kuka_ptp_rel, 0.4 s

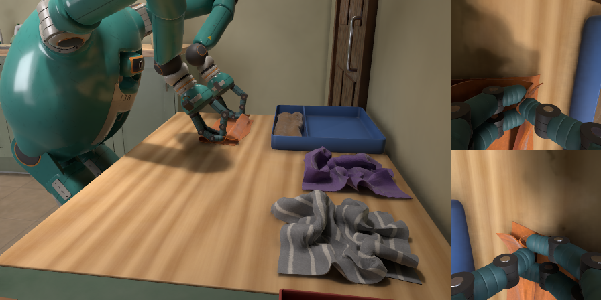R joints 134 57 -128 141 34 -69 -49, 458 -151 27, 60 0 -80, -80 -1 -60, 0, tips 0 -1 141, 12 9 146, -12 -1 142. L joints 131 47 -117 132 43 -72 -51, 479 86 28, 61 0 -79, 79 0 61, 0, tips 0 3 141, 12 -8 145, -12 -8 145. Torso joints 371. Base. Camera 635 -1124 318, -16 93 -32, 99 17 -1

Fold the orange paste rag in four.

R: PTP_REL {A1 0.99, A2 1.10, A3 0.04, A4 0.89, A5 0.95, A6 0.68, A7 -0.53}
L: PTP_REL {A1 1.05, A2 0.89, A3 0.52, A4 0.54, A5 2.00, A6 0.82, A7 -0.99}
